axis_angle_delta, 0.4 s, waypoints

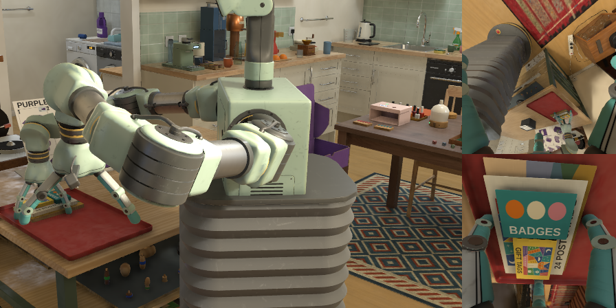R 605 -387 907, 0 0 -100, -24 97 0, 142, tips 0 -82 146, 71 41 146, -71 41 146. L 378 243 1169, 0 -21 -98, 86 49 -10, 142, tips 0 109 127, 95 -55 129, -95 -55 129. Base. Camera 216 1235 1587, -10 -95 -30, -99 10 3

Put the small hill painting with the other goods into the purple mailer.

right position: 0.0 0.0 0.0; gripper: 13.5; thumb: 0.0 0.2 0.0; index: -0.4 -0.3 0.0; middle: 1.3 -0.7 0.0
left position: 0.0 0.0 0.0; rotation: -1.00 0.01 -0.07 0.1; thumb: 0.0 0.0 0.0; index: 0.1 0.0 -0.1; middle: 0.0 0.0 0.0
base: 0.0 0.0 0.0
